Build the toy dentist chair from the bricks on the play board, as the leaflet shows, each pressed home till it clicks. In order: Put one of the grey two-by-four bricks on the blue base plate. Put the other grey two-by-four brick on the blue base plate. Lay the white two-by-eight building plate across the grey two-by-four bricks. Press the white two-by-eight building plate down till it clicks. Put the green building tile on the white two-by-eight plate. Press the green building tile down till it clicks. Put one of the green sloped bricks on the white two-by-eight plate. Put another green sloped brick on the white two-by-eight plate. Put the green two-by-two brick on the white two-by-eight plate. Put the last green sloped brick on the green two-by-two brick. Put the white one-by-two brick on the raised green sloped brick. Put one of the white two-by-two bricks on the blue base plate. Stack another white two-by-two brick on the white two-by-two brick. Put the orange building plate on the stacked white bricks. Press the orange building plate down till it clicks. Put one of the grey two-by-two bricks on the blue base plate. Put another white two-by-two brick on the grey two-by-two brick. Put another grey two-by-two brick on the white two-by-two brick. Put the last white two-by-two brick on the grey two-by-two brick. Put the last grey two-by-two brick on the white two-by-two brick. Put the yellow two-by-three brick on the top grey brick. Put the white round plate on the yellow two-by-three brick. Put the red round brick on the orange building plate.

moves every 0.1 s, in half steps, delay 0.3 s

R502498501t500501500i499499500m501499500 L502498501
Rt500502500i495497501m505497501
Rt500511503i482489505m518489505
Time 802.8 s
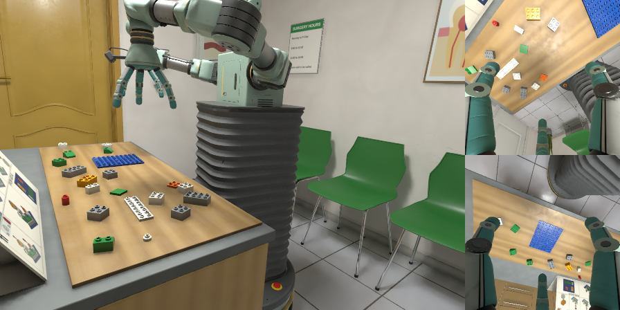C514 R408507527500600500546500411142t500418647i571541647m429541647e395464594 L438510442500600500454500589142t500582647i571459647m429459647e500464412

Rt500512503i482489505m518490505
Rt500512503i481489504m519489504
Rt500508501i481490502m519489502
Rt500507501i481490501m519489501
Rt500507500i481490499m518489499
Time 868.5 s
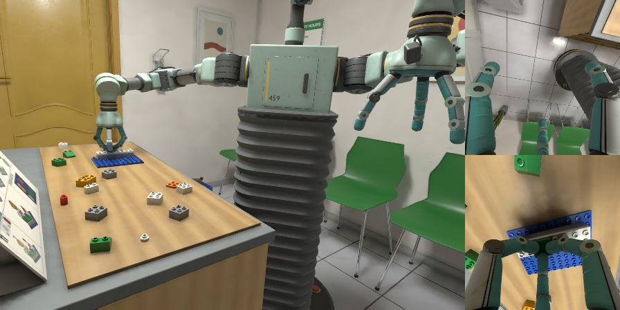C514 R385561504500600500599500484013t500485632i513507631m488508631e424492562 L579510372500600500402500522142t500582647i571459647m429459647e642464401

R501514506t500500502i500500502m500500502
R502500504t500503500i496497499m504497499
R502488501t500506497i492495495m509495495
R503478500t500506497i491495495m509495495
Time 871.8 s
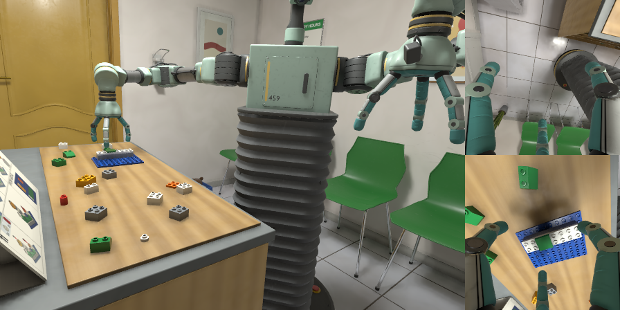C514 R383551508500600500596500471122t500431647i560535647m439535647e425488564 L579510372500600500402500522142t500582647i571459647m429459647e642464401

R472502547500586500500t500506500i490494500m510494500
R471506548500586500500t500507500i490494500m510494500e507526503
R470514553500586500500t500508500i490494500m510494500e506530502
R472526547500570500500t500509500i490494500m510494500e506534499
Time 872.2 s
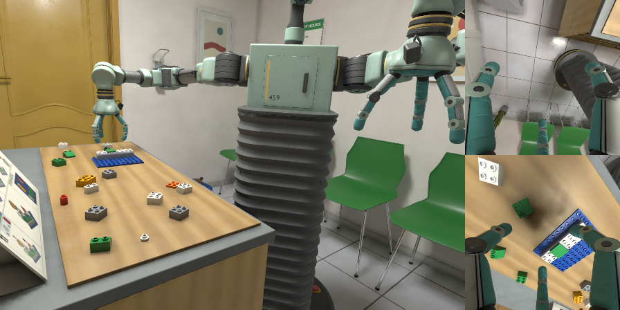C514 R377551517500600500570500428100t500438647i548528647m451528647e427490565 L579510372500600500402500522142t500582647i571459647m429459647e642464401

R479536535502546501500t500509500i490494500m510494500
R489536520t500509500i489494500m511494500
R497528510t500511500i491495500m510494500
R502514504499502502500t500512500i495498500m505497500
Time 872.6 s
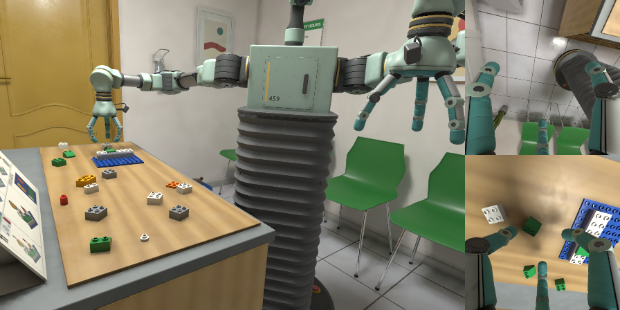C514 R372554525501600500529499404075t500448647i536521647m462522647e429495566 L579510372500600500402500522142t500582647i571459647m429459647e642464401

Rt500512500i497498500m504498500
Rt500502500
Rt500507498i489493496m512493496
Rt500504500i499500500m501500500
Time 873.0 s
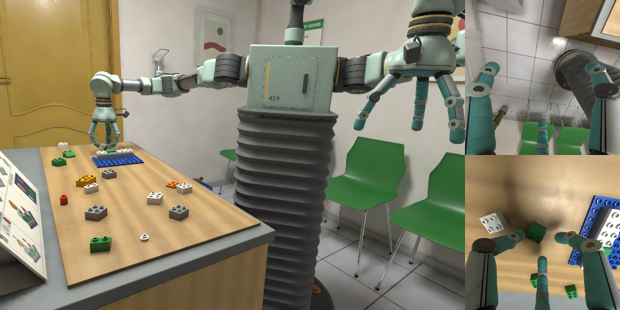C514 R371559526500600500524500403052t500461647i527516647m472516647e429498566 L579510372500600500402500522142t500582647i571459647m429459647e642464401

Rt500508498i493496497m507496497
Rt500487501i499499502m501499502
hold
Rt500487501
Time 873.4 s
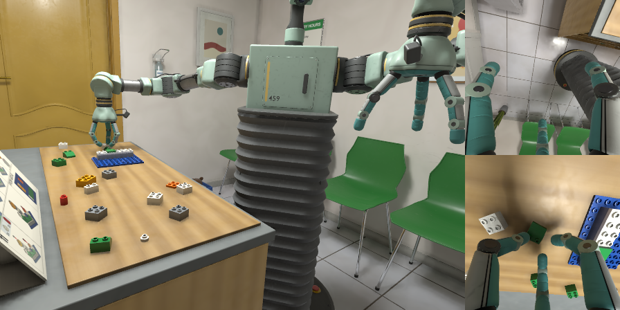C514 R371559526500600500523500403039t500468646i522513645m478513645e429499566 L579510372500600500402500522142t500582647i571459647m429459647e642464401

hold
hold
hold
hold
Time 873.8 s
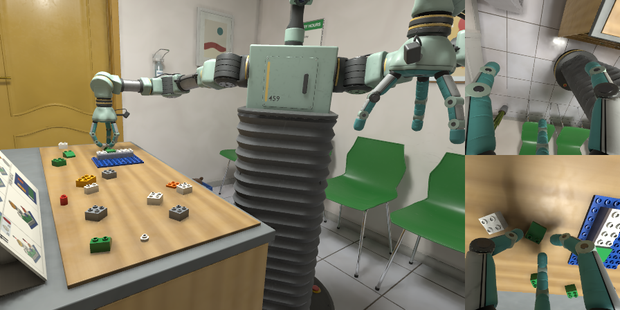C514 R371559526500600500524500403045t500455647i520511647m480511647e429499566 L579510372500600500402500522142t500582647i571459647m429459647e642464401

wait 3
R502522501t500505500i495498500m505497500
R502544501
R502544501t500505500i495497500m505497500
R502524501t500506500i495497500m506497500
Rt500506500i495497500m505497500
Rt500506500i495497500m506497500
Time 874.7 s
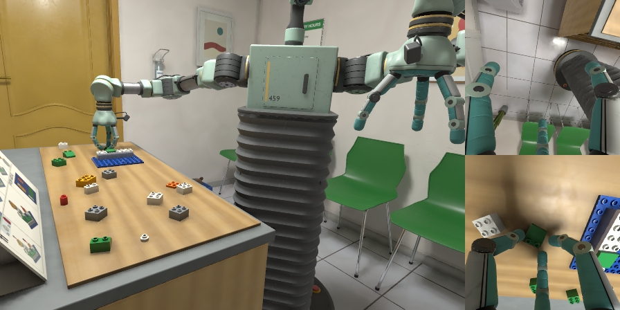C514 R371564526500600500524500403036t500459647i517510647m484509647e429500565 L579510372500600500402500522142t500582647i571459647m429459647e642464401

Rt500502500i498499499m503498499
Rt500506498i494496496m507495495
Rt500511497i489493493m511492493
Rt500513496i488492493m512491492
